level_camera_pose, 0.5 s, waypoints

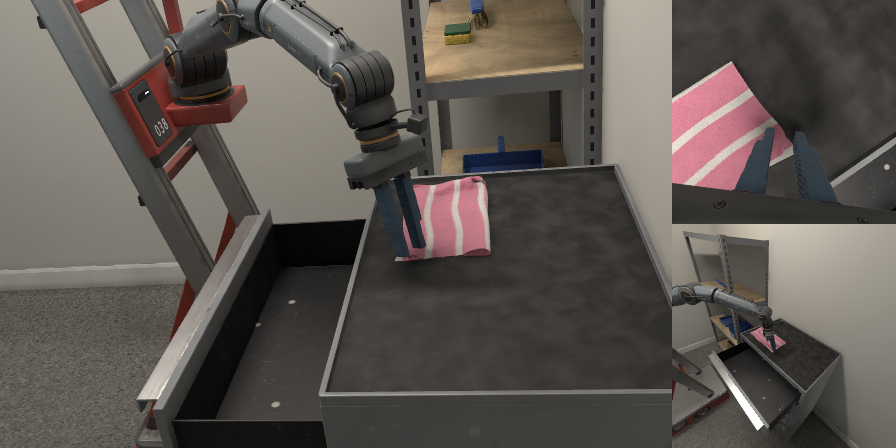R 40 583 1116, 15 97 -18, -77 0 -63, 26. Camera 1570, -6 43 90, 99 14 0
R510646529515597482423500437026

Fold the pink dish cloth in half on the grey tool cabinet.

R510648529516597482423500437013
